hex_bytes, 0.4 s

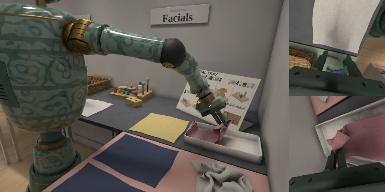R 357 357 688, 53 79 -32, -68 62 39, 7. L -472 304 1155, -1 100 1, -47 1 -88, 54. Base. Camera 448, 0 31 95, 100 -1 0

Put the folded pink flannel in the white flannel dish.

82D7899B67B07FD805F42800800800800800800829800800800
